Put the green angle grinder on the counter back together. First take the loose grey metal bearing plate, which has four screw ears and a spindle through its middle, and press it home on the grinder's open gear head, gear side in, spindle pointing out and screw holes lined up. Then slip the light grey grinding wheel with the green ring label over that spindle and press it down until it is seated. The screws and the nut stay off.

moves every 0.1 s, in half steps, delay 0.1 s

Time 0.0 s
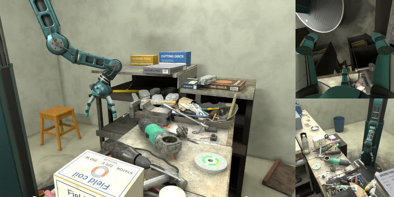C516 R442584482500600500594500534148t500416653i573542653m427542653e400500472

hold
R500498500501502498500
R500496500501502491500
R501486498503508482500
R504470499505516475500
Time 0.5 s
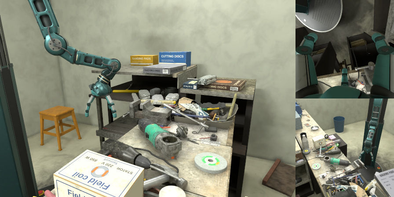C516 R442583482504600501595496532148t500416653i573542653m427542653e398500472

R514448498505532467500
R528428496505548463500
R543414491507562462500
R559406486508572464500
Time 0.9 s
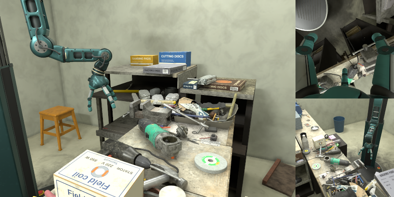C516 R447571481528596500596472505148t500416653i573542653m427542653e385502468

R564402476507578469500
R560400465508580470500
R559404453509580474500
R558416443511580480500
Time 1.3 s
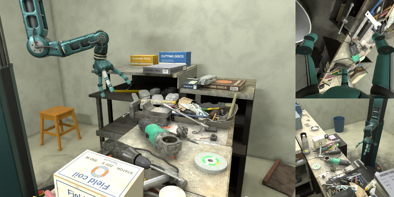C516 R460550475545588483575453454148t500416653i573542653m427542653e382502467

R567428438511582488500
R579442436513584496500
R589448437516584504500
R593450436517582507500
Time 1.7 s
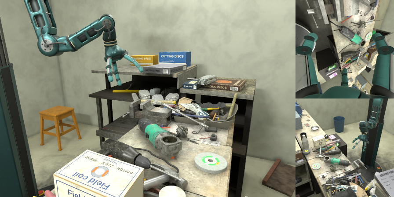C516 R474535462535587467532455416148t500416653i573542653m427542653e395501467

R591450436519580507500
R586450438522580504500
R578450441526580496500
R575452444528580487500
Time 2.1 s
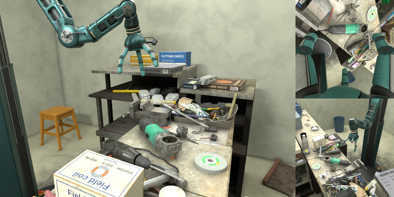C516 R493525449511594467480469407148t500416653i573542653m427542653e420492462

R573456444530576482500
R570458447531574478500
R570458447535572477500
R566460448539570476500
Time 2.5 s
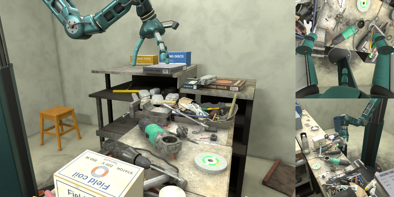C516 R508516437509598484430495429148t500416653i573542653m427542653e431484453

R558464451537562476500
R550470458531552480500
R537478470524536484500
R524486482515524489500
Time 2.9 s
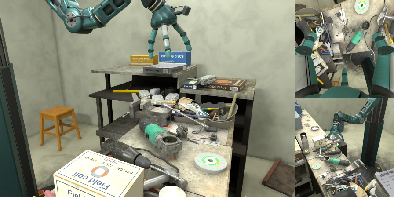C516 R520508428520598503408520466148t500416653i573542653m427542653e435479445

R512492490508512493500
hold
hold
hold
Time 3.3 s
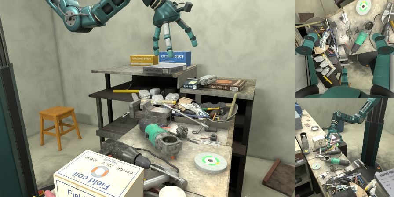C516 R523507426525597507407526475148t500416653i573542653m427542653e435478443

hold
Rt500506500i495497500m505497500
Rt500505500i485491504m515491504
Rt500506500i474485506m526485506
Rt500507500i474485504m526485504
Rt500507500i474485501m526485501
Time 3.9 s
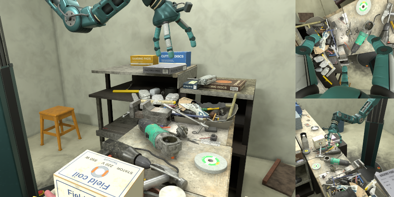C516 R523507426525597507407526474127t500421653i559534656m441534656e435478443

Rt500507500i474485498m526485498
Ri477487497m523487497
Ri479488496m521488496
Ri485491496m515491496
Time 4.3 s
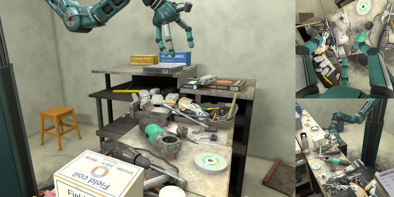C516 R523507426525597507407526474072t500430653i527516656m473516656e435478443

hold
hold
hold
hold
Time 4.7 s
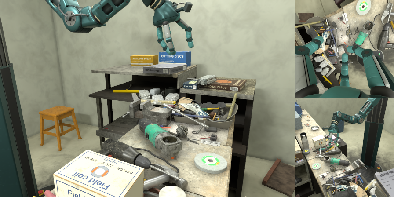C516 R523507426525597507407526474049t500431653i513507653m487507653e435478443

R500504500
R500514500e498514501
R501524502e500526500
R501532502e500536500
R500538500e500540500
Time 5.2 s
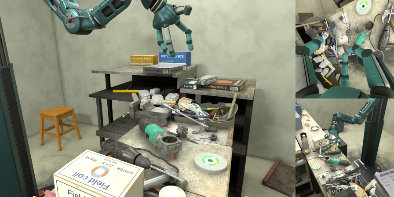C516 R522510426525597507407526474049t500431653i512507653m488507653e435481443

R500548500e498544501
R500556500e496546501
R500550500e498546501
R500544500e498546501
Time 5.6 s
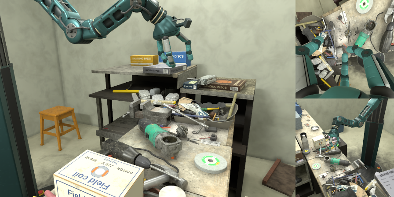C516 R523520427525597507407526474049t500431653i512507653m488507653e435490443

R500542500e500546500
R500542500e500546500
R500546500e498546501
R500544500e498544501
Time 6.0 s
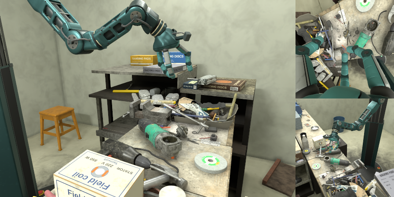C516 R522529427525597507407526474049t500431653i512507653m488507653e435500443

R500542500e500542500
R500542500e500544500
R500544500e500544500
R500542500e500544500
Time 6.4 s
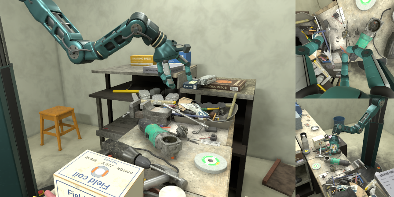C516 R523539426525597507407526474049t500431653i512507653m488507653e435509443

R500542500e500544500
R500544500e498546501
R500544500e498546501
R500546500e498546501
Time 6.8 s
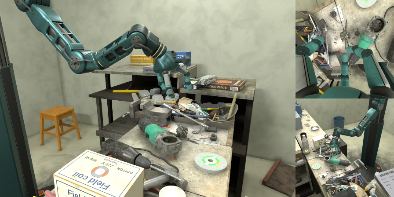C516 R523548426525597507407526474049t500431653i512507653m488507653e435518443

R500544500e500544500
R500544500e498544501
R500542500e498544501
R500544500e498544501
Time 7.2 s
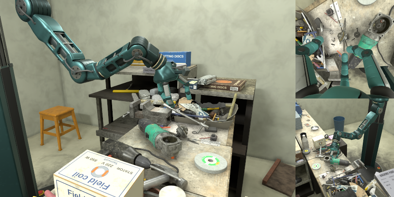C516 R523557426525597507407526474049t500431653i512507653m488507653e435528443

R500542500e500544500
R500542500e500544500
R500536500e500544500
R500528500e502538499
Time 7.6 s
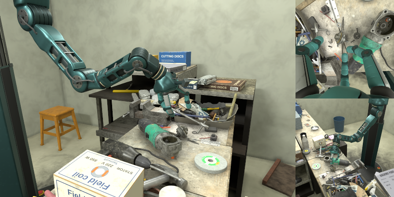C516 R523567426525597507407526474049t500431653i512507653m488507653e435537443

R500520500e502526499
R501510502
hold
hold
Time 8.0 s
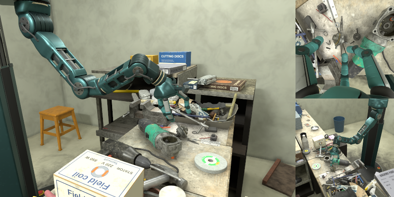C516 R523571426525597507407526474049t500431653i512507653m488507653e435542443

hold
hold
R501518502
R503536503
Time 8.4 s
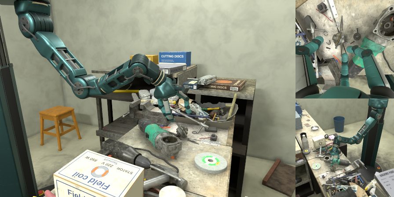C516 R523571427525597507407526474049t500431653i512507653m488507653e435542443

R506548506
R508550506
R506554506
R508550506
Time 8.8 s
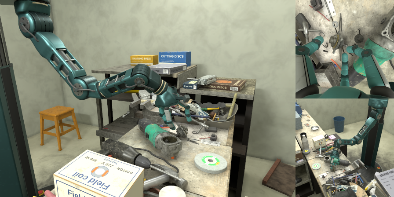C516 R524581428525597507407526474049t500431653i512507653m488507653e434544444

R511534507499500498500
R516512505501500496500
R516496505501500496500
R514488504502500493500
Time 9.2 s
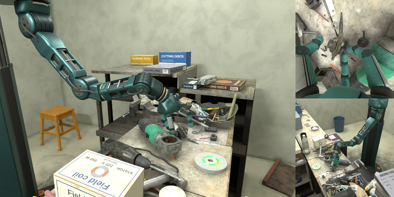C516 R527587429526596507407527474049t500431653i512507653m488507653e434544445

R514486504501500491500
R514488504501500491500
R514488504502500493500
R516490505502500493500i499499500
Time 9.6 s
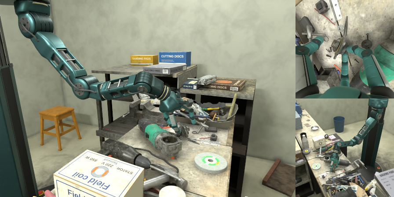C516 R530584430531595508409532475049t500431653i513507653m488507653e435543445

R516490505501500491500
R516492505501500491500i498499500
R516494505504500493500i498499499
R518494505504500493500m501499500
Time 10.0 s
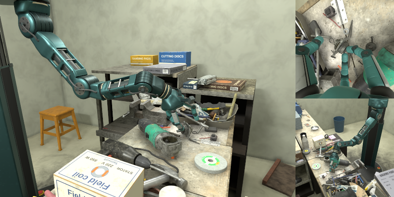C516 R533582431537592510411538475048t500431653i512507653m488507653e435543445

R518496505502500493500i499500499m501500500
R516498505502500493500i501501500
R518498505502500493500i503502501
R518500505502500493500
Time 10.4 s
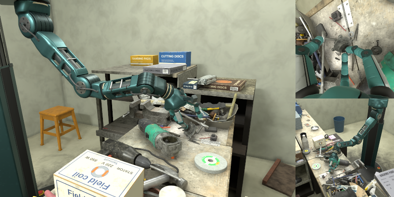C516 R537581432541590512413543476048t500431653i511507652m488507653e436542445

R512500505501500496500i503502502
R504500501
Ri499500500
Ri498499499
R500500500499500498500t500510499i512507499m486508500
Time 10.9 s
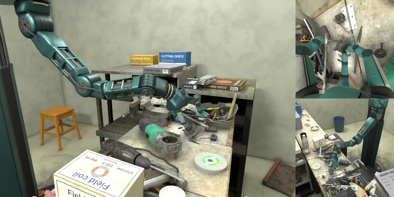C516 R539581433544589512414545476050t500431653i515508654m488507653e437541445

R498502499502500493500t500516500i518510499m480511500
R496506499504500486500t500518500
R495508497505502484500t500514500
R496508499505502484500t500512500
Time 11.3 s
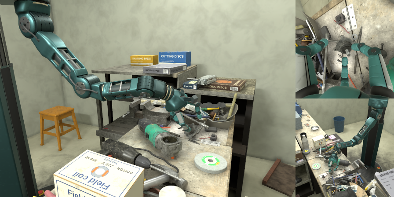C516 R539581432548587513416550477063t500446653i528516653m472516653e435543445

R496508499503500482500t500512500
R495510497503500482500t500503500i495497499m505497499
R495510497505502484500t500514496i480489492m520489492
R497508497505502484500t500504500i501500500m499500500
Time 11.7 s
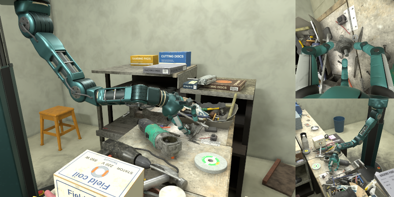C516 R538583432558580515423560479058t500459653i531518652m469518652e430547446

R500510500
R504508501
R509508503
R509508503
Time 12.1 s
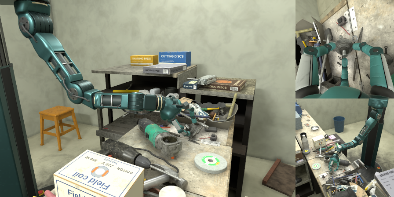C516 R538584432564575517428566481054t500463653i530517652m470517652e429548446

R507508502
R505508503
R504506501
R502502501
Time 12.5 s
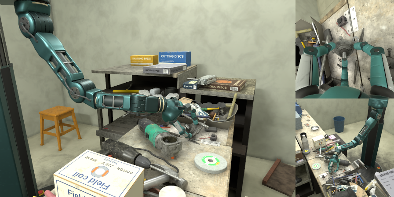C516 R540586432564575517427566481056t500463653i531518652m469518652e430547446

hold
hold
Rt500505500i496498500m504498500
hold
Rt500505500i496498500m504498500
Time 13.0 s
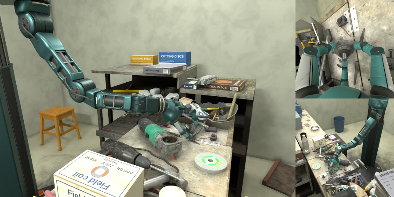C516 R540587432564575517427566481054t500464653i531518652m469518652e431547446

Rt500505500i496498500m504498500
Rt500505500i496498500m504498500
Rt500505500i496498500m504498500
Rt500500499i496498500m504498500
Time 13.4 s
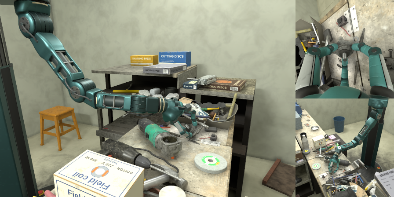C516 R540587432564575517428566481043t500470653i526515652m474515652e430547446

Rt500500499i496498500m500500499
Rt500509497i492496497m509495496
Rt500525490i474485486m527484485
Rt500538479i461477469m541476469
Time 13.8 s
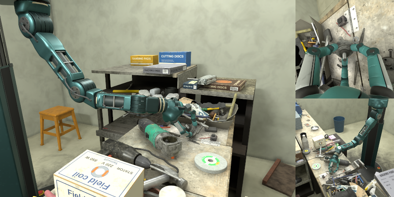C516 R540587432564575517428566481039t500471653i523513652m476514652e430547446

Rt500540476i459476466m542475466
Rt500535481i466480475m537478474
Rt500532484i470482480m533480479
Rm533480479
Ri470482480m533480479
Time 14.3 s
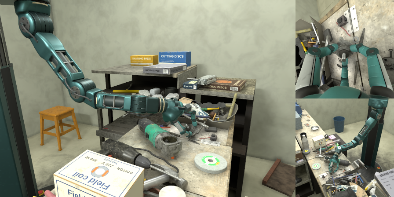C516 R540587432564575517427566481037t500471653i521512651m477513651e430547446

R499490498
R499470496497498505500i470482480m533480479
R498444492495498512500t500534482i468480478m535478476
R495420489495498516500t500537478i464478473m538476471
R488410481492496523500t500541475i461476468m542474466
